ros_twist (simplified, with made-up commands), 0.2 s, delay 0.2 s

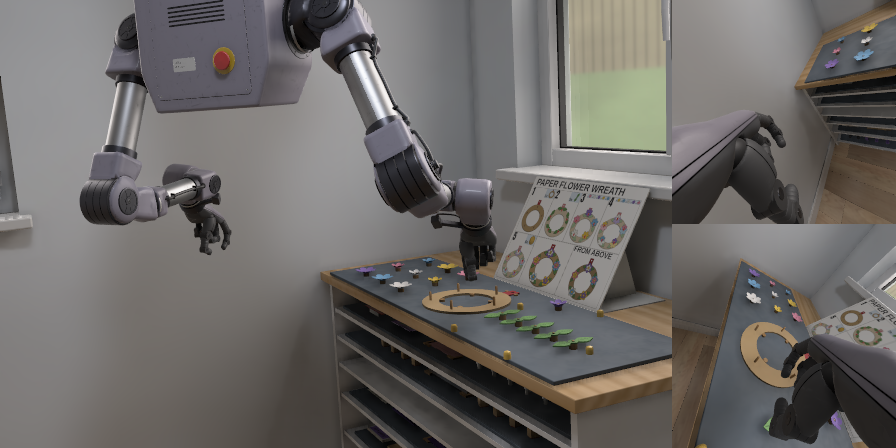R 332 -362 102, 0 0 -100, 96 29 0, 15, tips 15 25 108, 23 67 110, 5 43 74, -11 40 66, -27 38 60. L 305 290 154, 0 0 -100, -99 -15 0, 33, tips 15 -14 111, 24 -79 112, 5 -44 74, -11 -40 66, -27 -38 59. Base. Camera -1310 -872 519, 88 45 -16, 44 -90 -7

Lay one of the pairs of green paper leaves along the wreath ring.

right_twist: {linear: {x: 0.039, y: -0.098, z: -0.080}, angular: {x: -0.01, y: 0.00, z: 0.59}}
right_gripper: {position: 0.015}
right_thumb: {thumb_x: 0.000, thumb_y: 0.000, thumb_z: 0.000}
right_index: {index_x: 0.000, index_y: 0.000, index_z: 0.000}
right_middle: {middle_x: 0.000, middle_y: 0.000, middle_z: 0.000}
right_ring: {ring_x: 0.000, ring_y: 0.000, ring_z: 0.000}
right_little: {little_x: 0.000, little_y: 0.000, little_z: 0.000}
left_twist: {linear: {x: 0.000, y: 0.000, z: 0.000}, angular: {x: 0.00, y: 0.00, z: 0.00}}
left_gripper: {position: 0.033}
left_thumb: {thumb_x: 0.000, thumb_y: 0.000, thumb_z: 0.000}
left_index: {index_x: 0.000, index_y: 0.000, index_z: 0.000}
left_middle: {middle_x: 0.000, middle_y: 0.000, middle_z: 0.000}
left_ring: {ring_x: 0.000, ring_y: 0.000, ring_z: 0.000}
left_little: {little_x: 0.000, little_y: 0.000, little_z: 0.000}
cmd_vel: {linear: {x: 0.000, y: 0.000}, angular: {z: 0.00}}
